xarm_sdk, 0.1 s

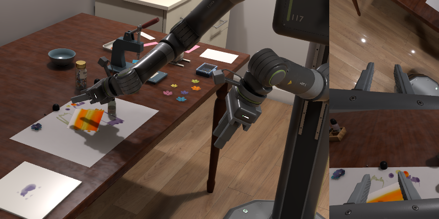R 358 -692 75, 7 -87 -48, -100 -8 0, 50. L 625 -86 261, 13 -38 -92, -88 -46 7, 36. Camera 1652 285 912, -78 -40 -48, -48 88 6
right.set_servo_cartesian([357.8, -691.5, 75.1, -180.0, -61.3, -85.1])
right.set_gripper_position(385)
left.set_servo_cartesian([625.4, -85.6, 260.7, 175.7, -23.2, -60.6])
left.set_gripper_position(280)

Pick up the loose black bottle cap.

right.set_servo_cartesian([361.6, -718.8, 58.1, -179.9, -62.8, -85.3])
left.set_servo_cartesian([635.5, -95.6, 265.1, 173.4, -12.9, -53.1])
